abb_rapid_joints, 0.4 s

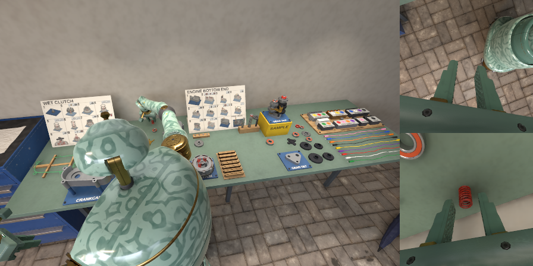R joints 87 55 -93 38 -124 78 38, 556 -660 35, 10 -33 -94, 95 32 -1, 33. L joints 89 67 -72 124 133 -94 -5, 402 211 172, 1 -41 -91, -100 0 0, 25. Torso joints 304. Base. Camera -220 172 865, 31 -68 -67, -91 -41 -1
T_ROB_R: MoveAbsJ [87.4,54.7,-93.5,37.9,-124.3,78.4,37.7], vmax, fine, tool0;
T_ROB_R: g_MoveTo 33.0;
T_ROB_L: MoveAbsJ [88.6,67.0,-72.4,124.2,132.7,-94.2,-5.0], vmax, fine, tool0;
T_ROB_L: g_MoveTo 24.9;
Set_torso [303.5];
Set_base [0.0,0.0,0.0];

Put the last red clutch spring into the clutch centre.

T_ROB_R: MoveAbsJ [87.7,54.7,-93.8,38.3,-124.8,78.7,37.9], vmax, fine, tool0;
T_ROB_R: g_MoveTo 0.0;
